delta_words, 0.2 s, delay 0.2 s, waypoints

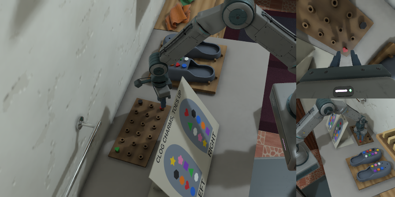R -44 1212 972, 0 100 0, -31 0 95, 32. Base. Camera 1272, -6 77 63, 100 8 0

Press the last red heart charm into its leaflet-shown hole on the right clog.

R left 1 down 24 near 1 tipaway 0 B500500500
